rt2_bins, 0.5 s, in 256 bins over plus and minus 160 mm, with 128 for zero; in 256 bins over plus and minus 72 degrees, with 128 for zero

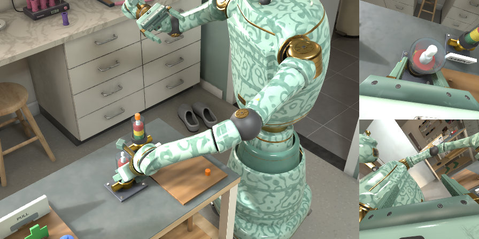R 388 -148 364, -33 94 -7, 87 28 -40, 110. L 681 183 63, 22 -63 -74, -94 -33 1, 59. Camera 939 1281 1141, -30 -73 -61, -92 38 -1

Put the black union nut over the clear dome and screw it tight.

0 128 128 128 128 128 128 0 128 128 128 128 129 151 93
